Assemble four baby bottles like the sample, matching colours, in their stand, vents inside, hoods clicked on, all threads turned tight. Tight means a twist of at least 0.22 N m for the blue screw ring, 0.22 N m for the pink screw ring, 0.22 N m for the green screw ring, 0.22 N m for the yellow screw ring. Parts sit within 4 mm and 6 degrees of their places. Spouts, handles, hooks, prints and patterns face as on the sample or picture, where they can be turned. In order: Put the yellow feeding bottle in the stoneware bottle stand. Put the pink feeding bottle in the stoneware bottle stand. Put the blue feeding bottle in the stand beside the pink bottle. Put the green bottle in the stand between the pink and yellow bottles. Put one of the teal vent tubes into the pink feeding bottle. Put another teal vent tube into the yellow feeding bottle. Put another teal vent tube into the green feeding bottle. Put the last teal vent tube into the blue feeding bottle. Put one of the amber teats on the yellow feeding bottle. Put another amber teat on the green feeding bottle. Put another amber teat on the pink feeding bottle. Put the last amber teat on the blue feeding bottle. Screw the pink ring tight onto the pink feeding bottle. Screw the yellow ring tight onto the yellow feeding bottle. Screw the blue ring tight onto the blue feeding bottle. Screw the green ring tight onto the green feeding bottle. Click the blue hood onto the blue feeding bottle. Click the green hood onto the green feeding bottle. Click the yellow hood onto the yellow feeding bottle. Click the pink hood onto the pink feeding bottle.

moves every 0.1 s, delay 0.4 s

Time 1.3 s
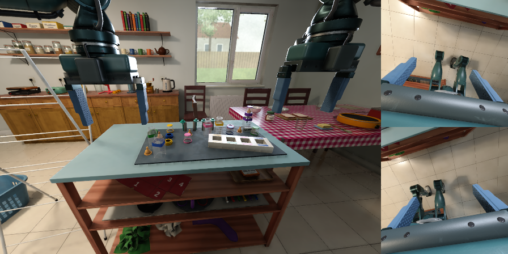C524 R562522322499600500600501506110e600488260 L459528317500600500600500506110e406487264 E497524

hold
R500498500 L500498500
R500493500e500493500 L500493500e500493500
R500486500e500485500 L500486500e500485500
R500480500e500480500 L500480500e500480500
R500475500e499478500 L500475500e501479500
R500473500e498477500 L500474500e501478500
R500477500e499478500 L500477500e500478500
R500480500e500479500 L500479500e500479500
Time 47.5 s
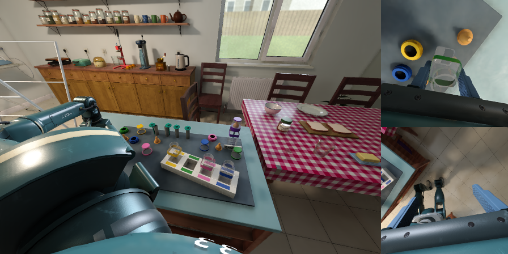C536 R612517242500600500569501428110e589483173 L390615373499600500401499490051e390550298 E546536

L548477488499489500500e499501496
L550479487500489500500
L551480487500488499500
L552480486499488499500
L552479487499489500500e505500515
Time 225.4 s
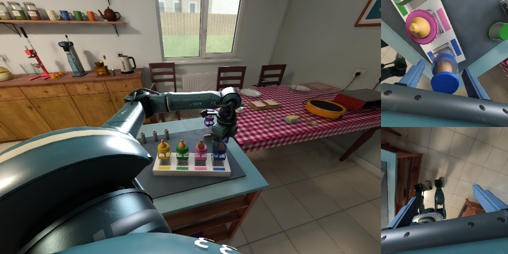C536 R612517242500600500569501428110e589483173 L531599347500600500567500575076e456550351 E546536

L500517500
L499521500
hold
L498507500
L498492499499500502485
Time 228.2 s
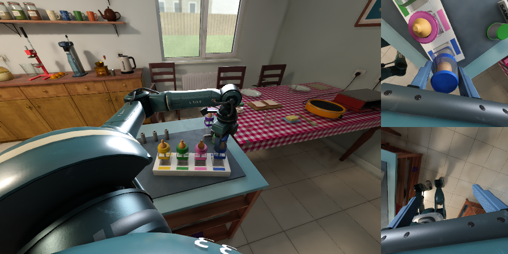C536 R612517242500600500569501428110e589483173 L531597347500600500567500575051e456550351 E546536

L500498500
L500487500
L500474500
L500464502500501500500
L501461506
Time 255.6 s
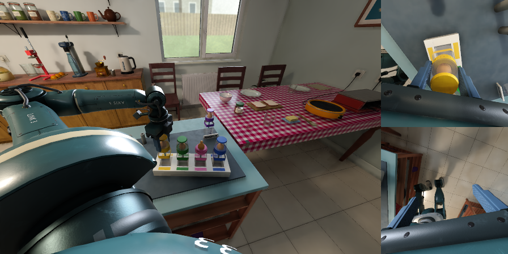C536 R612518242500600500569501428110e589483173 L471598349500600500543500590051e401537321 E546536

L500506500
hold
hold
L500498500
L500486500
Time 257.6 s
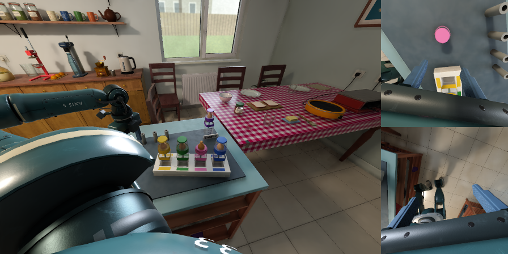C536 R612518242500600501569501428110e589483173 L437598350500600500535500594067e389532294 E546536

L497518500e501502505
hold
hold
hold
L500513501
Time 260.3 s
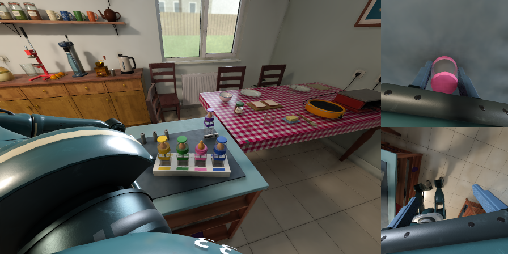C536 R612517242500600500569500428110e589483173 L426625350500600500530500595049e389534295 E546536

L522451499500498500500
L530456499500498500500
L538464500500497500500
L545471500
L550480500499498500500
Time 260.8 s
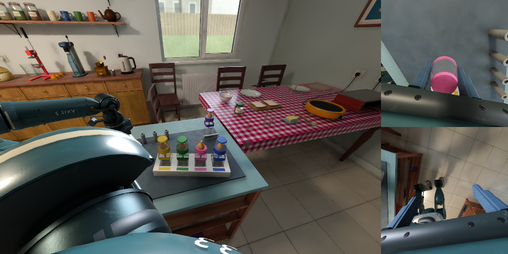C536 R612518242500600500569500428110e589483173 L432599350500600500526500597049e388532289 E546536

L553486500499498500500e518509547
L554491500500497500500e524513550
L554494500
L554495499500498499500
L555495499500497499500
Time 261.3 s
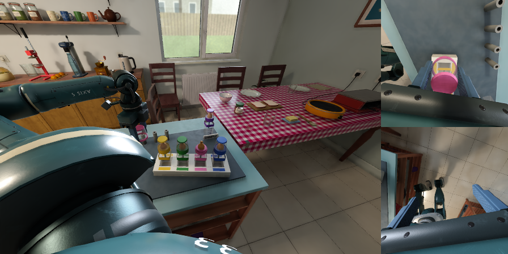C536 R612518242500600500569500428110e589483173 L453585349500600500522500598049e391532302 E546536

L555496500
L555498500500498500500
L554502500500498500500
L552506500501498500500e549512528
L543514499501498499500
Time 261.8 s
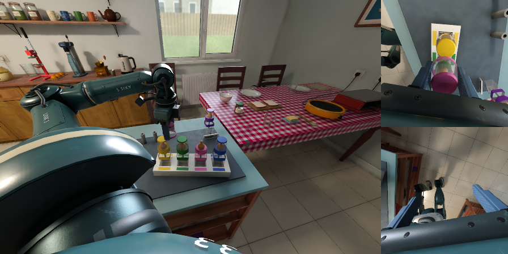C536 R612518242500600500569500428110e589483173 L482581349500600500518500598049e408539328 E546536

L532522499500498499500
L517527500
L505527500
L500517500
L499506500
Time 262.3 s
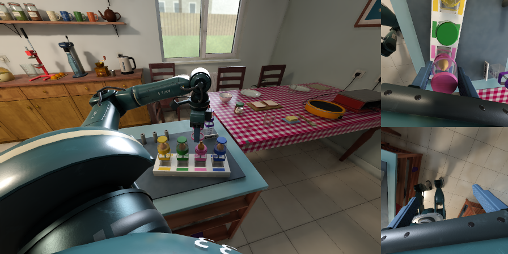C536 R612518242500600500569501428110e589483173 L509587348500600500513500599049e436549346 E546536

L500501500500500500497
L500500500
hold
hold
hold
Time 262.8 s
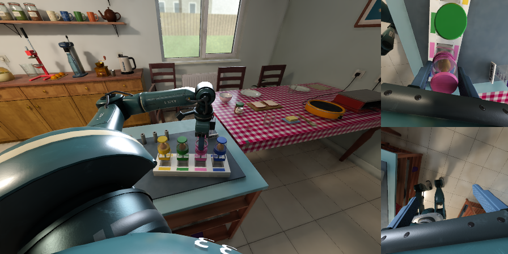C536 R612518242500600501569501428110e589483173 L511595348500600500513500599050e436551346 E546536

L501504500501500506500
L502508499502500511500
L502509499502500510500
L500507500501500506505
L497504501500500503500
L496502501500500500500
L497503500499500492500
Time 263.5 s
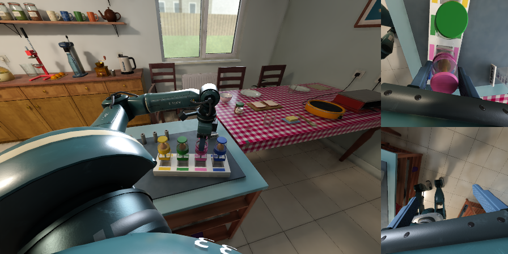C536 R612518242500600500569501428110e589483173 L511597348490599501513500599051e443553348 E546536

L499504500498500486500
L500503500499500490500
L502503500500500496500
L503502500
hold
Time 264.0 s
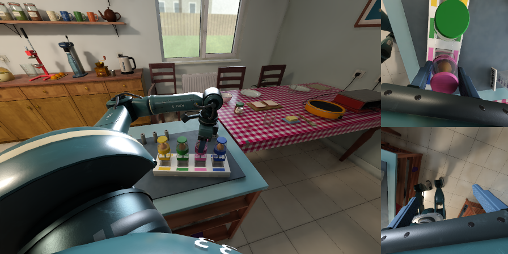C536 R612518242500600500569501428110e589483173 L510599348491600501513500599051e440553347 E546536

hold
hold
L500501500500500500513
hold
hold
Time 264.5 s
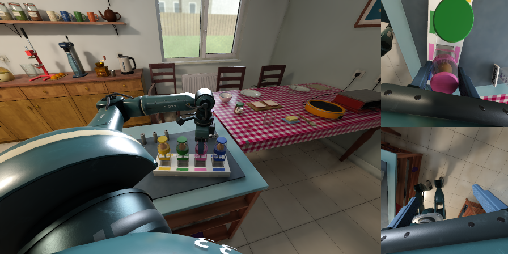C536 R612518242500600501569501428110e589484173 L511600348500600500513500599051e436553346 E546536

hold
L500502500
L500514501
L500525501
L500523501
L500516500
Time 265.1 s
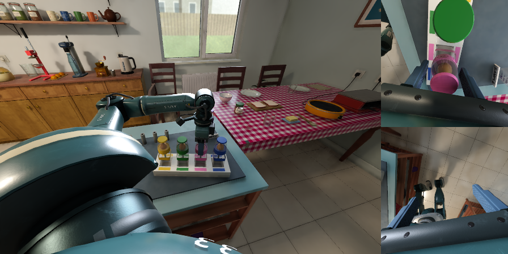C536 R612518242500600500569501428110e589483173 L511600348500600500513500599064e436553346 E546536

L501514500
L500517500
L499521499
hold
L498507499
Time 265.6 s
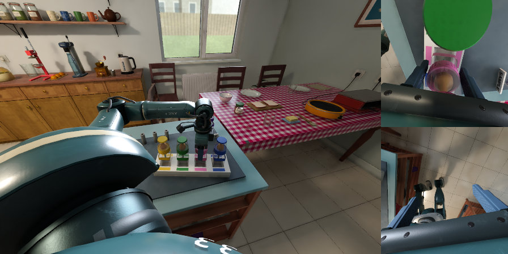C536 R612518242500600501569501428110e589483173 L511609348501600500513500599064e436555345 E546536

L498492499499500502497
L499479499
L500470499
L500478499
hold
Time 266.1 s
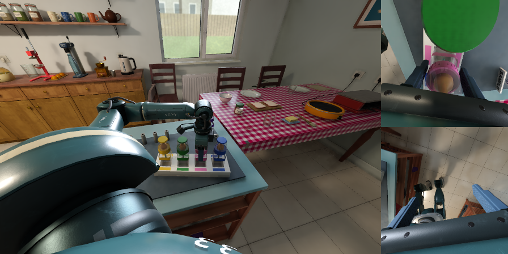C536 R612518242500600501569501428110e590484173 L511610349501600500513499599064e435555346 E546536

L500499500
L500500500500500501486
L500499500
hold
hold
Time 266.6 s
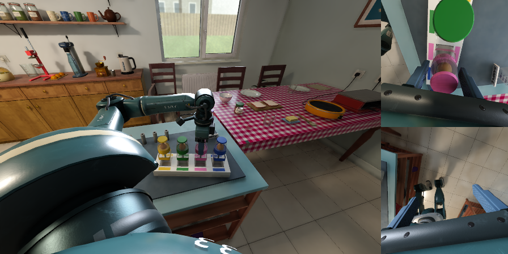C536 R612518242500600500569501428110e589483173 L511600348501600500513500599061e436553346 E546536

hold
L500499500500500500495
hold
L500496500
L500494500
hold
L500498500
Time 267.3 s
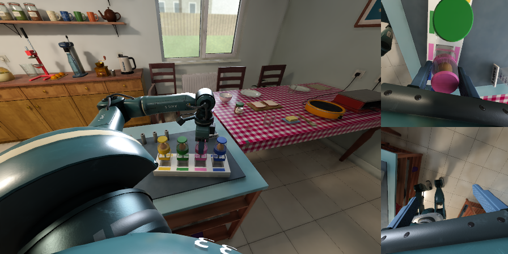C536 R612518242500600500569501428110e589483173 L511600348500600500513500599051e436553346 E546536

hold
hold
hold
hold
hold
L499500500
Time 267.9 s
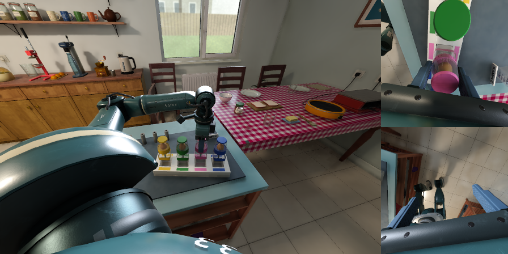C536 R612518242500600500569501428110e589483173 L511598348500600500513500599051e436553346 E546536

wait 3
L500504500
L500507500500500500510
L500505500
hold
hold
L500499500
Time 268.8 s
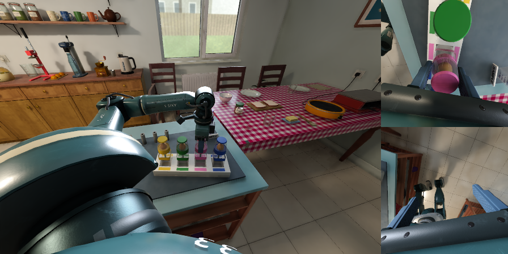C536 R612518242500600500569501428110e589483173 L511599348500600500513500599052e436553346 E546536

L500489500
L500476500e501490502
L500464500
L500456500
L500453499
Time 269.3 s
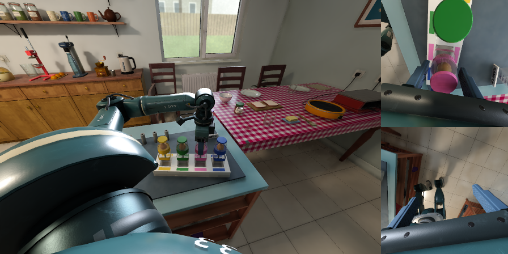C536 R612518242500600500569501428110e589483173 L511598348500600500513500599061e436552346 E546536

L500454499e508485504
Re501499499 L500462500e507483503
Re501501499 L500472500e504484502
L500485500
hold
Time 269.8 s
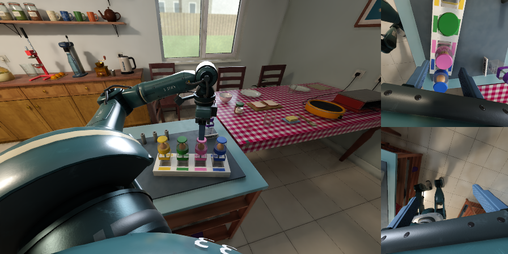C536 R612518242500600500569500428110e589483173 L511576348500600500513500599061e440546348 E546536

hold
hold
hold
hold
hold
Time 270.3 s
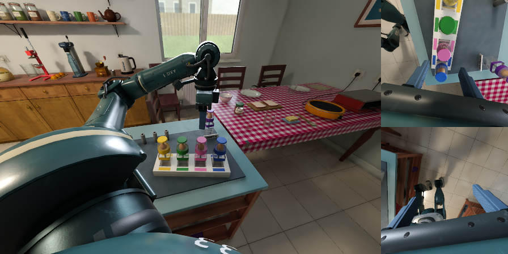C536 R612518242500600501569501428110e590484173 L511568348500600500513500599061e441541348 E546536

hold
hold
hold
hold
hold
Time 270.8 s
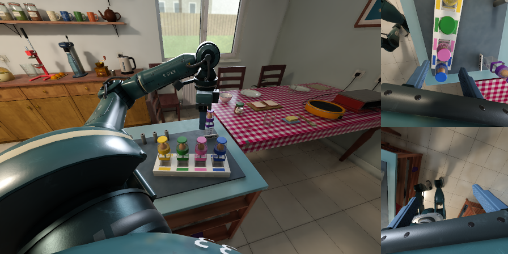C536 R612518242500600500569501428110e590484173 L511568348500600500513500599061e441541348 E546536

hold
hold
hold
hold
hold
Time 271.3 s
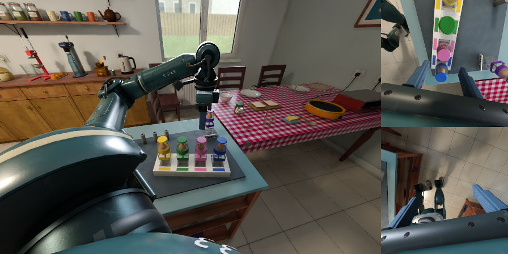C536 R612518242500600500569501428110e590484173 L511568348500600500513500599061e441541348 E546536

done
